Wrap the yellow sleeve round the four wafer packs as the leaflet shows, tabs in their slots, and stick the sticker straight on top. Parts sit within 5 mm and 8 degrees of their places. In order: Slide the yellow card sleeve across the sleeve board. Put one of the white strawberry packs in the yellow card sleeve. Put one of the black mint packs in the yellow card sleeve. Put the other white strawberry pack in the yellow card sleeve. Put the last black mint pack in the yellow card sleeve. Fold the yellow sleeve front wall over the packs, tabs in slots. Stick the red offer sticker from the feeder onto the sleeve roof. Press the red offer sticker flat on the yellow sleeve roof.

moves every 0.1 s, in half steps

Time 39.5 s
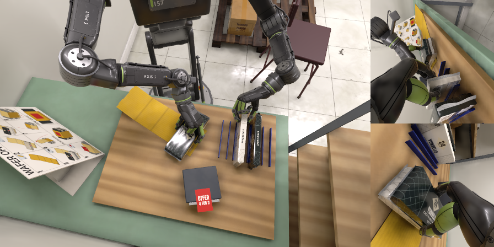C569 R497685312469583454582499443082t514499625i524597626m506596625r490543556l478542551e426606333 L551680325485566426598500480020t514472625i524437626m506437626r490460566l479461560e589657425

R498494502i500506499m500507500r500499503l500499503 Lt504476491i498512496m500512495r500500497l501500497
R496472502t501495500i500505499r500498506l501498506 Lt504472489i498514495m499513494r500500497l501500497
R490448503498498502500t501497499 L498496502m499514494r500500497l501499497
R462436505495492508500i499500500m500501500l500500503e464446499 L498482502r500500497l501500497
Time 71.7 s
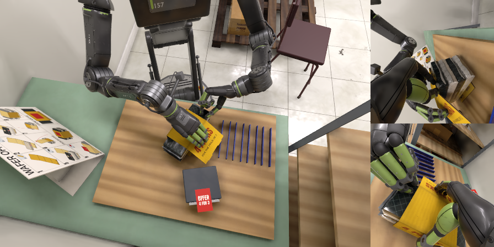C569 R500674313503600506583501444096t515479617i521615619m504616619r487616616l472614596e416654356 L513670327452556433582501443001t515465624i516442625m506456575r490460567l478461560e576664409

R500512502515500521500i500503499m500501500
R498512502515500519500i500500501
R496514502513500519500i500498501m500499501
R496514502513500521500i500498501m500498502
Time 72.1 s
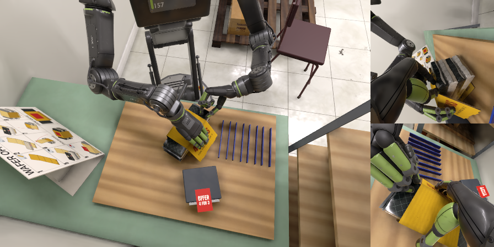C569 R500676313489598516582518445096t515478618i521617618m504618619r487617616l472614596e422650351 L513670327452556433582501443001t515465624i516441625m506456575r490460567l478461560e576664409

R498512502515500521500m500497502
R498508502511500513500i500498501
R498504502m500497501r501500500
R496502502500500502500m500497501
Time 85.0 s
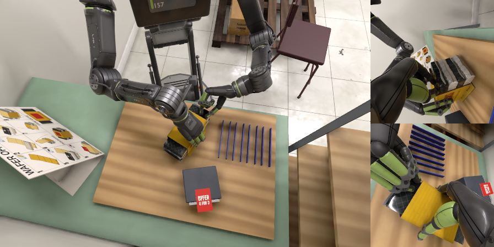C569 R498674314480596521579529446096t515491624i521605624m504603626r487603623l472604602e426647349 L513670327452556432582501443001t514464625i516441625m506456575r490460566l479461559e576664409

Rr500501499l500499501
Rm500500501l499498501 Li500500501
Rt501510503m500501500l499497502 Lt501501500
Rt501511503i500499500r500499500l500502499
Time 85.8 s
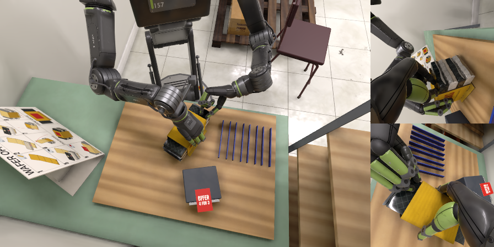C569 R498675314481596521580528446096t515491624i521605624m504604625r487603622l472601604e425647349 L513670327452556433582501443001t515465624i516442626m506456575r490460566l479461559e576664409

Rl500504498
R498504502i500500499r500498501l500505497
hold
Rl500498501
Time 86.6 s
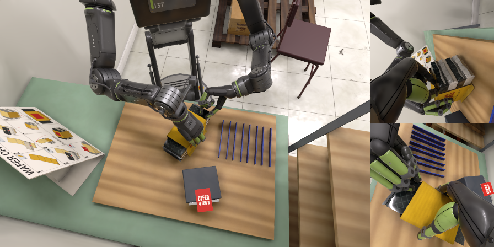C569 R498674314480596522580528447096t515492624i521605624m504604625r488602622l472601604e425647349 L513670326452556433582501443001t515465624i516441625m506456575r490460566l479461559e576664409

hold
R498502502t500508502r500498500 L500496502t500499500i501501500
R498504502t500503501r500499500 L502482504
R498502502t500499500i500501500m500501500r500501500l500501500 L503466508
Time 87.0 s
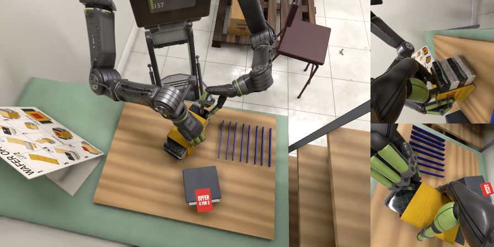C569 R499675314481596521580528446096t515489624i521604625m504604625r488602622l472601604e425647349 L514668327453557433582501443000t515464624i517442625m506456575r490460566l479461559e577663408

R496496504t500499500i500504499m500503500r500503500l500502499 L507456515i499500501
R498478502t500498499i500506497m500505498r500506499l500503498 L507458517
R500456500t500488494i500515491m500513493r500514493l499515489 L507466513
R504440498t500486492i500511493l500513490 L503480508
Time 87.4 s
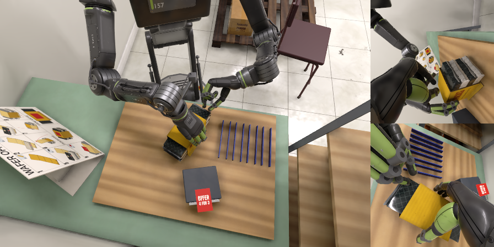C569 R498669314481596522579528446096t515482621i521615619m504613621r487612618l472609599e426646348 L516660329453557433582501443001t515464624i516442626m506456575r490460566l479461559e580661408

R504436498t499490494r500509494l500509493
R502430498i500501499l499503497
R500428498t500499499r500502499e506456474
R500440500e498452474
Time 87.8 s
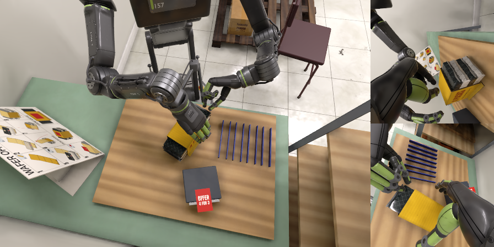C569 R499656313481596522580528446096t515476616i521618617m504618618r487618614l473612596e428638343 L516660329453557433582501443001t515464624i516442626m506456575r490460566l479461559e580661408

R498458502e497466482
R498478502
R498492502
hold
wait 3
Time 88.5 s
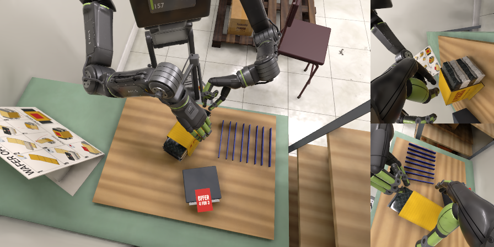C569 R499650313481596522579528446096t515476616i521618617m504618618r487619614l472612596e428633340 L516660330453557433582501443001t515464624i516442626m506456575r490460566l479461559e580661408

R496498504 L496496502
hold
R496498502
hold
hold
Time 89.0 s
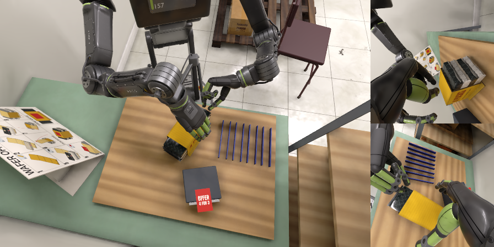C569 R499650313481596522579528446096t515476616i521618617m504618618r487619614l472613596e428634340 L515659329453557433582501443001t515464624i516442626m506456575r490460566l479461559e580661408

B501500501
B506502509
B516506524
B527511540
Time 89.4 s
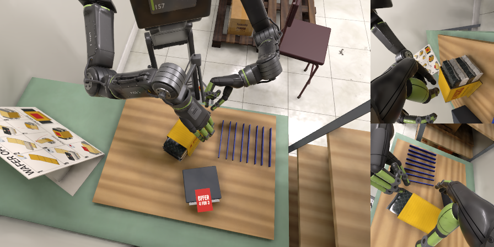C569 R503650312480596521581528449096t515476616i521618617m504618618r487619614l472613596e432634336 L519659329455557431584500446000t515464624i516442626m506456575r490460566l479461559e582661408

B536515553
B542518562
B545519567
B544519567
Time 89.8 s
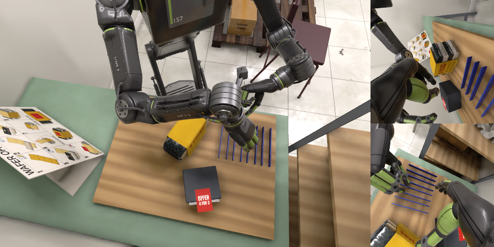C569 R537650301476596517589528465096t515476616i521618617m504618618r487619614l472613596e462634313 L550660321468557425592501462000t515464624i516442626m506456575r490460566l479461559e596661411

R497496508 B541517561
L495496510 B534514552
B525511539
B515506523
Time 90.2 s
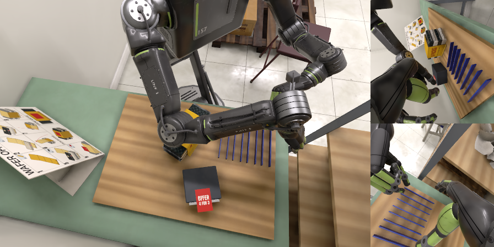C569 R568650299474596513594529479096t515476616i521618617m504618618r487619614l472613596e491634299 L577660321481557420597501477000t515464624i516442626m506456575r490460566l479461559e608661418

hold
hold
hold
hold
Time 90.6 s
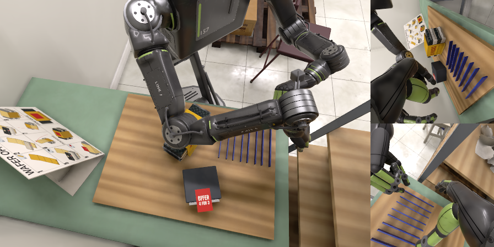C569 R569650300474596513594528480096t515476616i521618617m504618618r487619614l472613596e493634297 L578659321482557420598501478000t515464624i516442626m506456575r490460566l479461559e609661418

hold
hold
hold
Rl500502498
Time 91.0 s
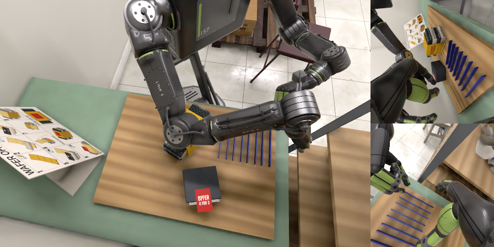C569 R570650299474596513594528481096t515476616i521618617m504618618r487619614l472613596e493634297 L579660321482557420598501478000t515464624i516442626m506456575r490460566l479461559e609661418

hold
hold
hold
Rt500502502i499497502m500486502r500495502
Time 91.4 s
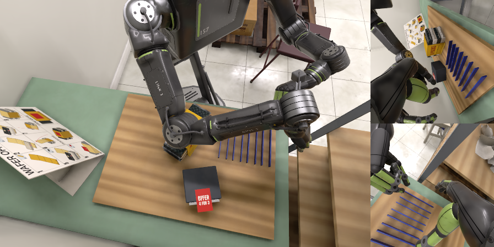C569 R570650299474596513594528480096t515476616i521618617m504618618r487619614l473613596e493634297 L579660321482557420598501478000t515464624i516442626m506456575r490460566l479461559e609661418

Rt501506504i496493505m500454496r500467504l500487507
Rt500510506i495490506m501436475r501431484l504451508
Rt503510505i496490505m503445456r502433458l506431483
Rt500507503m499472464r502460454l505445456
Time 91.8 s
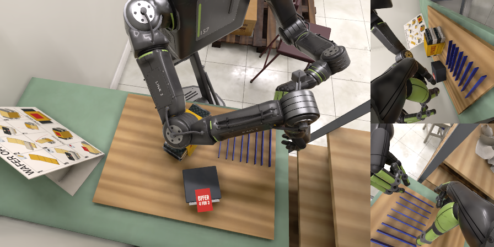C569 R570650299474596513594528480080t516485622i518607623m505552595r488551599l476561604e493634297 L579660321482557420598501478000t515464624i516442626m506456575r490460566l479461559e609661418

Rm501491481r502489469
Rm501498494l500498478
Rt499500500r501500495l500500493
Rr500500498l500501497
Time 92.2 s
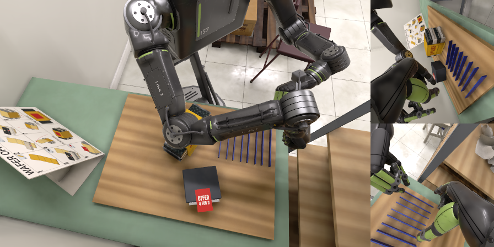C569 R570650299474596513594528480071t516488623i516605624m506543575r490540568l478539561e493634297 L579660321482557420598501478000t515464624i516442626m506456575r490460566l479461559e609661418

Rl501500498
Rr500500499
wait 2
R481494481505506512500t499513502i499488502e495472486
R463492455510514527500t499518502i499483502e490442471
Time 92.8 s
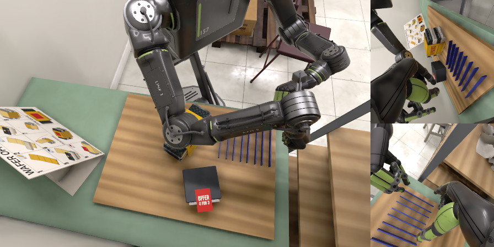C569 R568650298470594515592532479067t515491623i515602625m506543575r490540566l479539559e493631296 L579660321482557420598501478000t515464624i516442626m506456575r490460566l479461559e609661418

R449490432515522537500t500516501i500485501e490422467
R436492421519526543500t500511500i500490500e492416471
R426492414515530545500t500512500i500490500e494410475
R422496412509534543500t500514500i500490500e491414483
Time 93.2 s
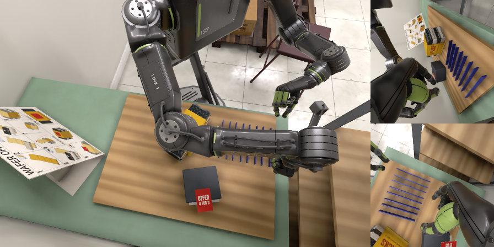C569 R555648282447578533572562469039t515510625i515584626m506543575r490540566l479539559e491613290 L579660321482557420598501478000t515464624i516442626m506456575r490460566l479461559e609661418

R418502412502542534500i500489500e487434487
R414512416496546526500t500502499i500497499m500500499e479470490
R412526419495552518500t501507499i501492499m500500497r500500498l500500498e464498493
R411536425493556508500t500499500i500497500m500501500r499500500l500500501
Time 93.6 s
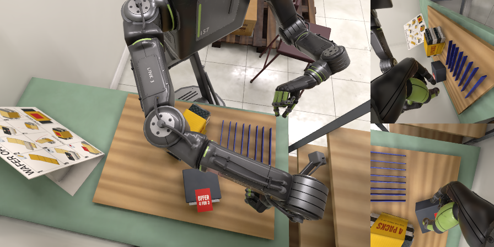C569 R537651263447567552543574449024t515519624i515575625m506543574r490540566l479539559e485605287 L579660321482557420598501478000t515464624i516442626m506456575r490460566l479461559e609661418

R411544433496556502500t500504499i500492499m500500499r500500499l500500499
R414546440498556496500t500499500i500501500m500500501r500500501l500500501
R418546446498556494500i500502500m500500501
R425544452501552492500
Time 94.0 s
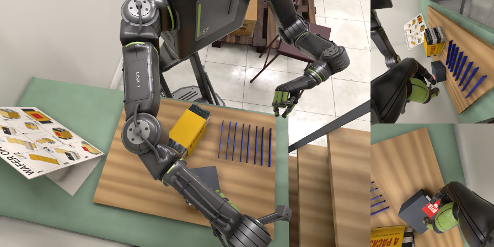C569 R519661249475568569518573434021t515521624i516572625m506543574r490540566l479539559e472610286 L578660321482557420598501478000t515464624i516442626m506456575r490460566l479461559e609661418

R442534464500540494500
R462522477500528496500
R483510491498514498500
hold
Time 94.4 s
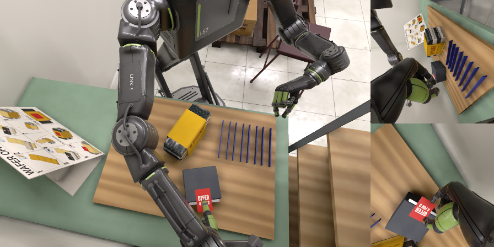C569 R511667243494568573506573432022t515521624i515573625m506544574r490540566l479539559e467613286 L578660321482557420598501478000t515464624i516442626m506456575r490460566l479461559e609661418

hold
hold
hold
R502496504
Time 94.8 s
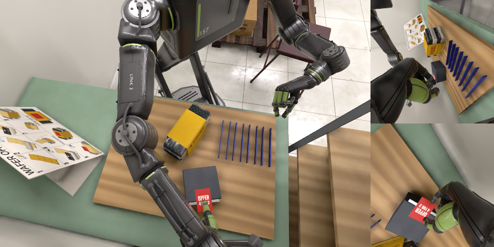C569 R511667243494568573506573432022t515521624i515573625m506544574r490540566l479539559e466613286 L578660321482557420598501478000t515464624i516442626m506456575r490460566l479461559e609661418

R504494504
R502494504
hold
hold
hold
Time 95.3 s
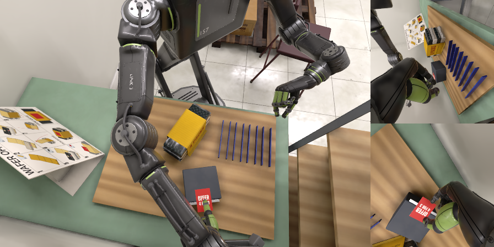C569 R511667243494568573506573432022t515521624i515573625m506544574r490540566l479539559e467613286 L578660321482557420598501478000t515464624i516442626m506456575r490460566l479461559e609661418

R502520502500498500500
R504540500500496500500t500505500i500495500
R504538504500496500500t500511500i500489500
R501524510t500511500i500489500
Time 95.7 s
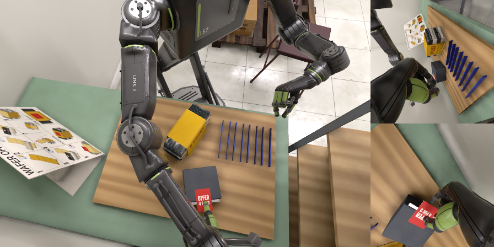C569 R512673243492568573507573432015t515525624i515568625m506544574r490540566l479539559e469616287 L578660321482557420598501478000t515464624i516442626m506456575r490460566l479461559e609661418

R499510510t500510500i500490500
R500502506t500501499i500497499
R500496504t500505499i501493498m500500498r500501498l500500498
Rt500502500i500498500m500500501r500501500l501500500
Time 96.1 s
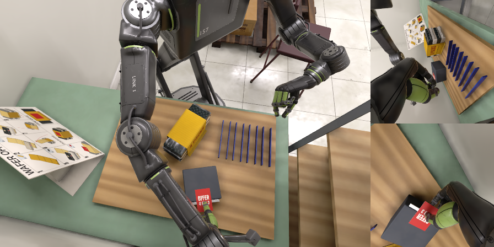C569 R512675244492568573507573432003t515533623i516559624m506544574r490540566l479539559e468617287 L578660321482557420598501478000t515464624i516442626m506456575r490460566l479461559e609661418

R500494502t500501501m500500501r500500501l500500501
R500492502t500497501i500503501m500500501l500500501
R500492504t500504499i500496499m500500499r500500499
R500494504t499500500i500501500m500500499r499500500
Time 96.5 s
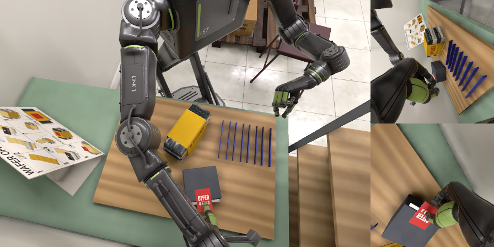C569 R512674244492568573507573432001t515534624i516558625m506544574r490540566l479539560e468616287 L578660321482557420598501478000t515464624i516442626m506456575r490460566l479461559e609661418

Rt500505499i500496499r500500499
Rt501508498i501493498m500500497r500500497l501500497
Rt502511496i502490496
Rt500496501i499504501m500500501r500500501l500500501
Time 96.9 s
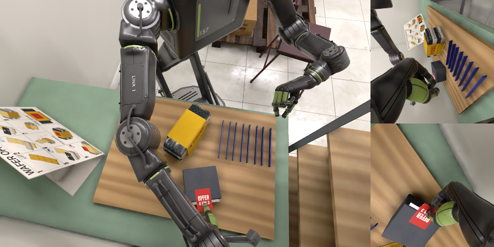C569 R512674244492568573507573432000t516540623i517552623m506544572r490540563l479539557e468616287 L578660321482557420598501478000t515464624i516442626m506456575r490460566l479461559e609661418

Rt499496501i499505501
R500496502t500499501i500501501m500500501r500500501l500500501
R500494504t500502500m500500497r500501498l501501498
R500494504r500500497
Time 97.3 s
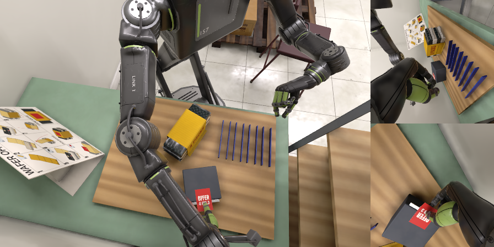C569 R512674244492568573507573432000t515538624i517555625m506544573r490540565l479539558e468616287 L578660321482557420598501478000t515464624i516442626m506456575r490460566l479461559e609661418

Rt500503501i500498501m500500502r500500502l500500501
hold
Rt500503501i500497501
Rt500502499i500497499
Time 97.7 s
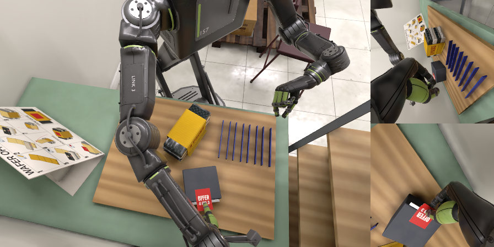C569 R512674244492568573507573432000t515540625i516554626m506544574r490540566l479539559e468616287 L578660321482557420598501478000t515464624i516442626m506456575r490460566l479461559e609661418

Rt500503498i501495498m500500498r500500498l500500498
Rt500505498i501495498m500500497r500500497
Ri501495499m500500497r500500497l501500497
R500494504m500500497r500500497l501501498e502492498
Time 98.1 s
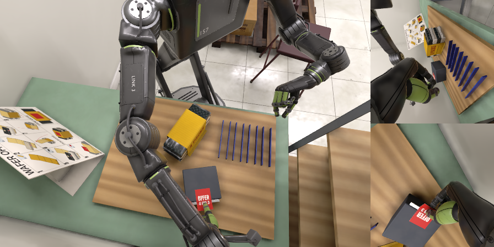C569 R512674244492568573507573432000t515541624i517553626m506544572r490540564l479539557e468616287 L578660321482557420598501478000t515464624i516442626m506456575r490460566l479461559e609661418

R499486512m500500497
R498478522
R498468526r500501499
R496460526
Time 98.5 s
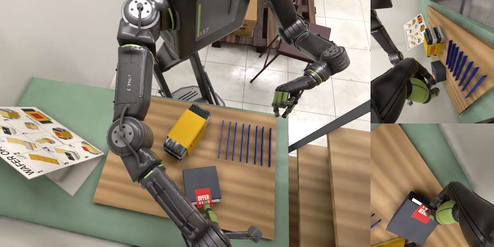C569 R512669247492569572507573432000t515541624i517553626m506544569r490541562l479540556e463614286 L578660320482557420598501478000t515464624i516442626m506456575r490460566l479461559e609661418

R498452524
R499442514t501504499
R499446508
R500456504
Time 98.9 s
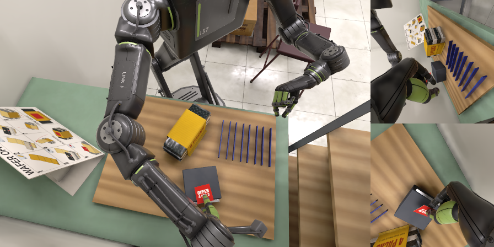C569 R511659250492569572507573432000t515541624i517552626m506544569r490541561l479540556e459611286 L578660321482557420598501478000t515464624i516442626m506456575r490460566l479461559e609661418

R500474504
hold
hold
hold
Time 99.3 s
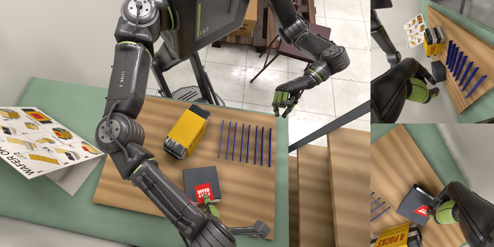C569 R511656250492568573507573432000t515541624i517552626m506544569r490541561l479540556e459610286 L578660321482557420598501478000t515464624i516442626m506456575r490460566l479461559e609661418

hold
hold
B493502496
B482505488
B469508480
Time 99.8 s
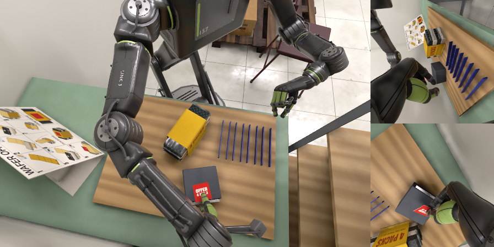C569 R508657252493568573506573432000t515541624i517552626m506544569r490541561l479540556e456610290 L576660322480558421597501477000t515464624i516442626m506456575r490460566l479461559e608661420

B458511474
B449514468
B444516464
B441517462
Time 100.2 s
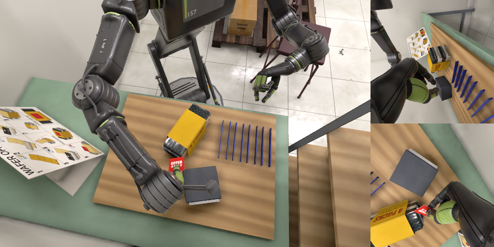C569 R486655275500568573500573432000t515541624i517552626m506544569r490541561l479540556e438610317 L561659338473557422595501468000t515464624i516442626m506456575r490460566l479461559e602661432

B442517463
B445515464
B451513468
B459511473
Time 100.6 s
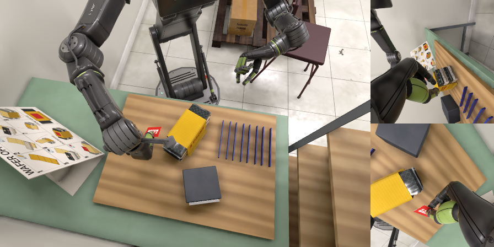C569 R466655303508568572492573432000t515541624i517552626m506544569r490541561l479540556e423610348 L547659357465557426591501458000t515464624i516442626m506456575r490460566l479461559e597661444

R502500498 B469509480
B481505488
hold
hold
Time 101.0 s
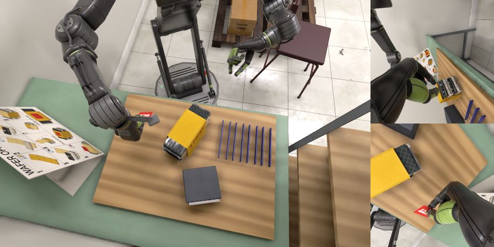C569 R459655314511569572490573432000t515541624i517552626m506544569r490541561l479540556e418610361 L542659365462557427589501454000t515464624i516442626m506456575r490460566l479461559e596661450

hold
hold
hold
hold
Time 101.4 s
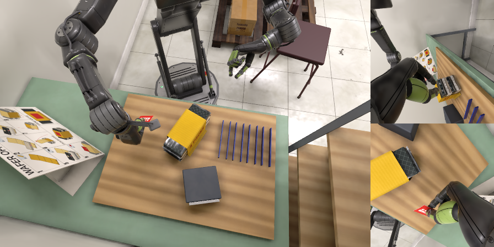C569 R459656312511568572490573433000t515541624i517552626m506544569r490541561l479540556e418610361 L542660363462557427589501454000t515464624i516442626m506456575r490460566l479461559e596661450

hold
hold
hold
hold
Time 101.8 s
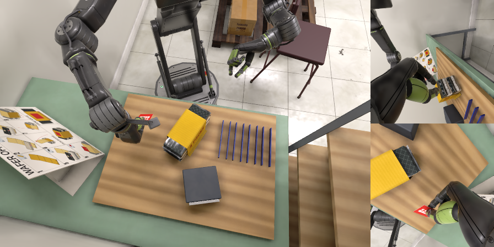C569 R459656313511568572490573433000t515541624i517552626m506544569r490541561l479540556e418610361 L542660364462557427589501454000t515464624i516442626m506456575r490460566l479461559e596661450

R528494500498514506500 L483496485504498504500
R558492498493530512500 L462496465507494509500
R587492492491542515500 L444496446511490513500
R603490489491550519500 L431496433513490515500
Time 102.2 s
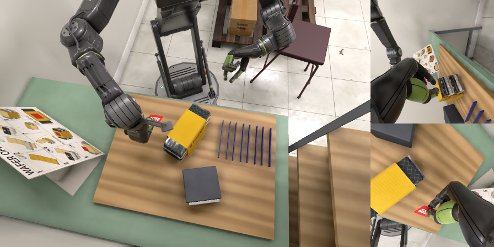C569 R471655311520572566471569433000t515541624i517552626m506544569r490541561l479540556e424609359 L535659356461559429590509458000t515464624i516442626m506456575r490460566l479461559e591662442

R607490490490552521500 L425494426515488515500
R601490491491550519500 L425494426515488517500
R579490496491540515500 L423492428515488517500e455480435
R552492500493526510500 L423492428515488517500e473464434
